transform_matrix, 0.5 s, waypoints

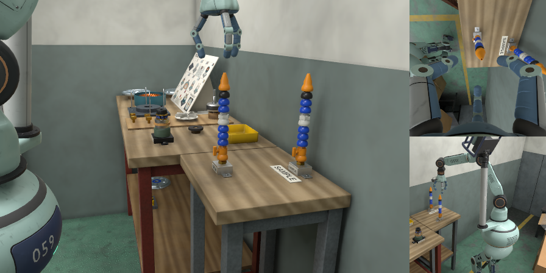R 342 390 1121, 6 -3 -100, 98 -18 7, 81, tips 0 -49 146, 41 24 146, -42 24 147. Base. Camera 383 -503 1162, -9 96 -28, 100 9 1
matrix: 0.178 0.982 0.061 0.342 0.984 -0.176 -0.032 0.390 -0.021 0.065 -0.998 1.121; gripper: 0.081; thumb: 0.000 -0.049 0.146; index: 0.041 0.024 0.146; middle: -0.042 0.024 0.147
base: 0.000 0.000 0.000

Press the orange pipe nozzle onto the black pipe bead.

matrix: 0.178 0.982 0.059 0.326 0.984 -0.177 -0.033 0.375 -0.022 0.064 -0.998 1.146; gripper: 0.082; index: 0.043 0.024 0.146; middle: -0.043 0.024 0.146
base: -0.001 0.000 0.000
